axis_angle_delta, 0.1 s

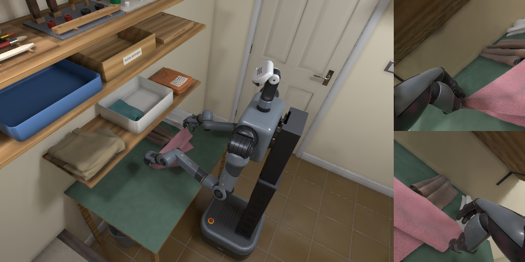R 526 -155 89, 13 -2 -99, 99 -10 13, 48, tips 17 14 124, 26 79 125, 6 80 125, -15 79 121. L 581 245 103, 27 -3 -96, -96 11 -27, 0, tips 16 -36 124, 24 -52 125, 6 -51 126, -13 -48 121. Base. Camera -58 998 1365, 29 -64 -71, -88 -47 7

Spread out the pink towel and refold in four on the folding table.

right position: -2.2 2.8 0.1; rotation: -0.03 0.47 -0.88 3.4; gripper: 4.8; thumb: 0.0 0.0 0.0; index: 0.0 0.0 0.0; middle: 0.0 0.0 0.0
left position: 0.0 0.0 0.0; rotation: -0.39 -0.92 -0.01 0.1; thumb: 0.5 -3.5 -1.7; index: -0.2 2.4 -1.1; middle: 0.0 1.2 -0.7; ring: 0.0 0.0 0.0
